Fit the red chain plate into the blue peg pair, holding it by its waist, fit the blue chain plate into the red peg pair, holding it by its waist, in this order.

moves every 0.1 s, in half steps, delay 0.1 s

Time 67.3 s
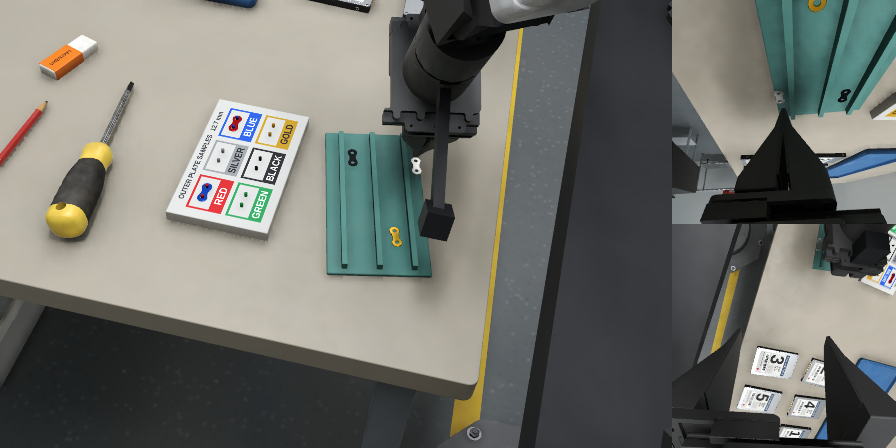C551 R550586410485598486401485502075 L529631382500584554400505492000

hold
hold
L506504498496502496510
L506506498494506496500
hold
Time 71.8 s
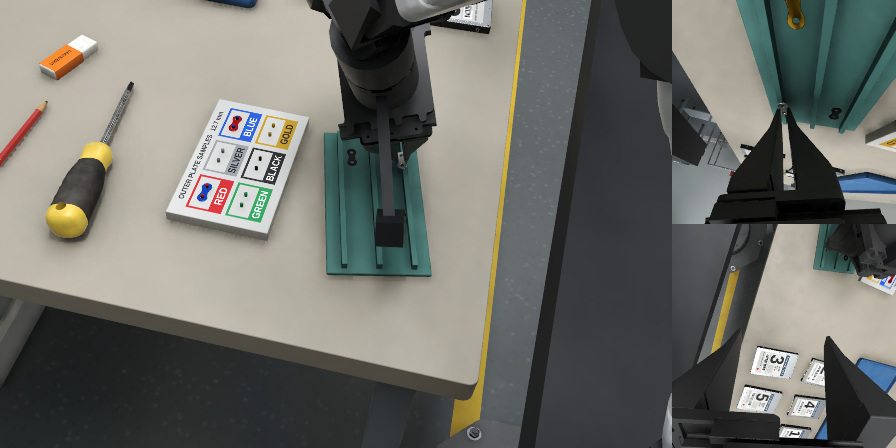C551 R550586410485598486401485502075 L525632381523581553405531494005

hold
L502500498500502500500
L500502498
L500502498502504502500
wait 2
L500500500
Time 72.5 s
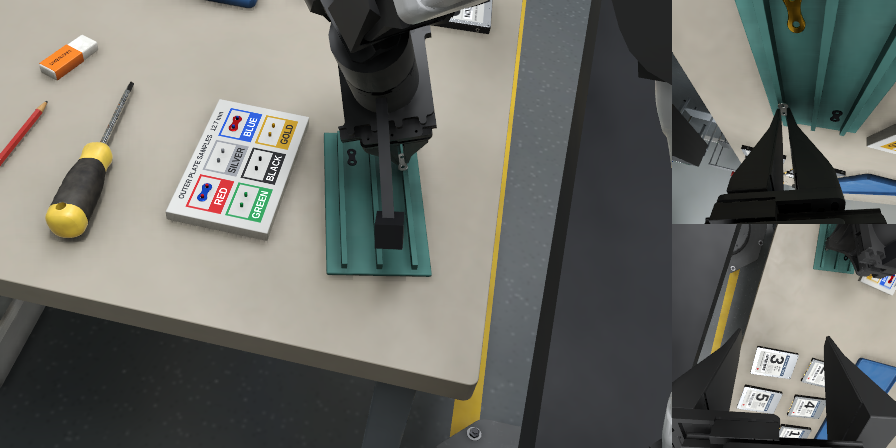C551 R550586410485598486401485502075 L526632381524581553405531495006

hold
hold
L498498500500500500500
L496498500
hold
L496498500
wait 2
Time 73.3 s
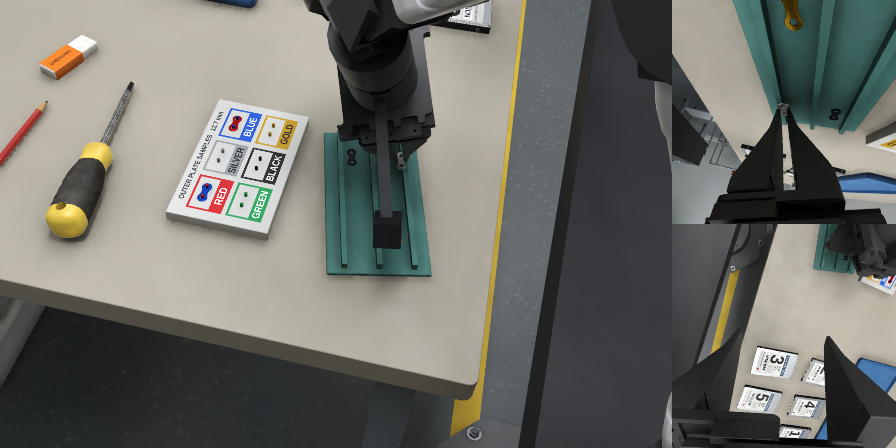C551 R550586410485598486401485502075 L525632381523581554405531494006

hold
L500500498500500500500
L502500498498498498500
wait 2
L502500498498496498500
L502500498498496496500
hold
L502500498
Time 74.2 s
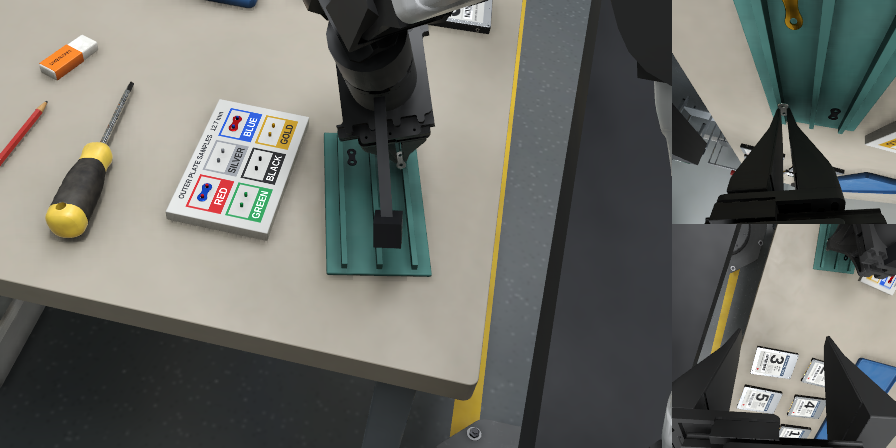C551 R550586410485598486401485502075 L525632381523581554405532493006

hold
hold
L504502498498496498500
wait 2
L502502500498496498500
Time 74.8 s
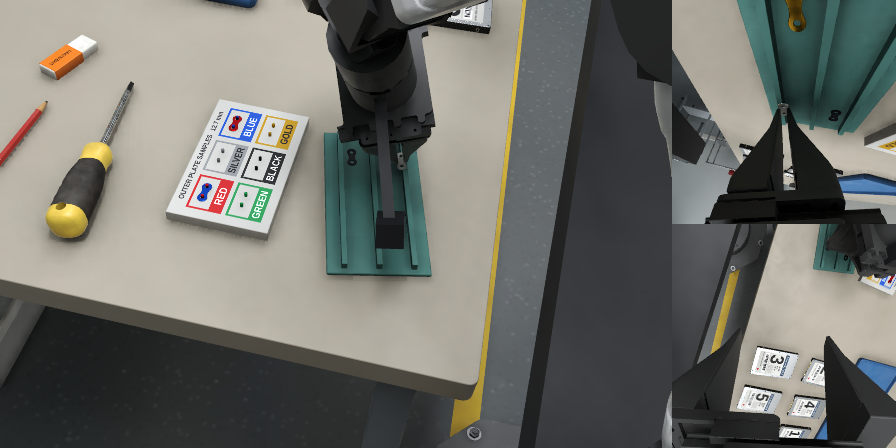C551 R550586410485598486401485502075 L526632381524581554406533492006

L500500500
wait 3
L498500500500500500500
hold
hold
L498500500500502502500
L498500500502504504500
hold
hold
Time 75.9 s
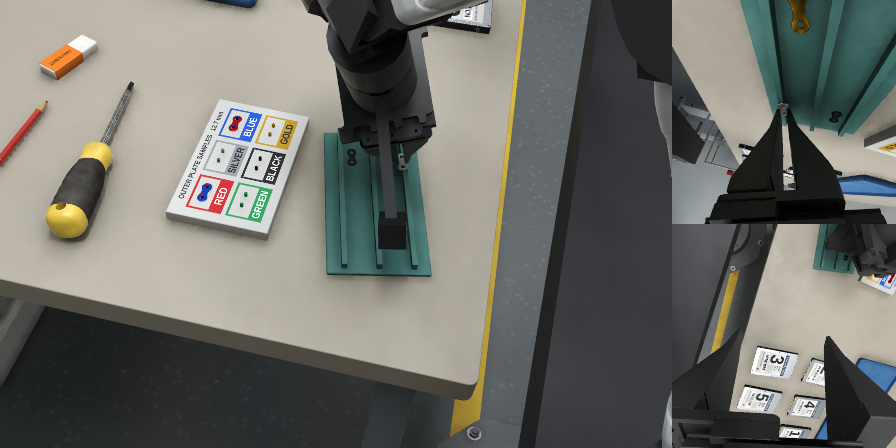C551 R550586410485598486401485502075 L526632381524581554406533492006

hold
L496500502
hold
hold
L496498502502504504500
L494498504
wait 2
